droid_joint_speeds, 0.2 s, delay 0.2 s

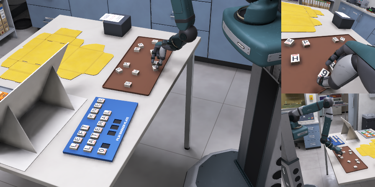R joints 53 66 129 -59 38, 337 -310 39, 42 6 -91, 14 -99 0, 21, tips 15 21 124, 15 72 125, 7 43 74. Torso joints 788. Base. Camera 689 1049 937, -16 -78 -61, -97 23 -5

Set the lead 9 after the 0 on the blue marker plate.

[0.00, 0.13, -0.10, -0.03, 0.00, 0.83, 0.001, 0.030, 0.000, 0.000, -0.017, 0.000, 0.000, 0.000, 0.000, -0.001, 0.000, 0.000, 0.00]
